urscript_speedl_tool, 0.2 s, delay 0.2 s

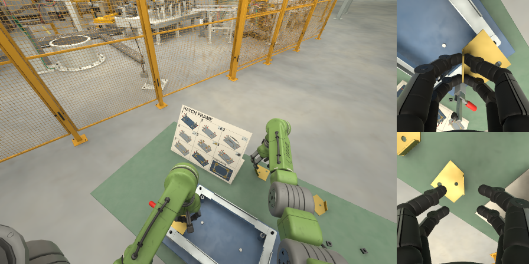R 329 711 487, 0 100 0, -99 0 -16, 46, tips 19 -31 147, 18 31 147, -18 31 147, -18 -31 146. L -40 635 212, 0 100 1, -98 1 -20, 0, tips 18 6 146, 18 -6 146, -18 -6 145, -18 6 146. Base. Camera 1669, 0 70 71, 100 0 0

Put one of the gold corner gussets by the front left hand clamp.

speedl(in_tool([-0.002, 0.001, 0.001, 0.00, 0.00, 0.00]), a=5) # right
rq_move(162) # right
set_thumb([0.000, 0.000, 0.000]) # right
set_index([0.000, 0.000, 0.000]) # right
set_middle([0.000, 0.000, 0.000]) # right
set_ring([0.000, 0.000, 0.000]) # right
speedl(in_tool([0.008, 0.005, 0.081, 0.00, 0.00, 0.00]), a=5) # left
rq_move(255) # left
set_thumb([0.000, 0.000, 0.000]) # left
set_index([0.000, 0.000, 0.000]) # left
set_middle([0.000, 0.000, 0.000]) # left
set_ring([0.000, 0.000, 0.000]) # left
set_base([0.000, 0.000, 0.00])
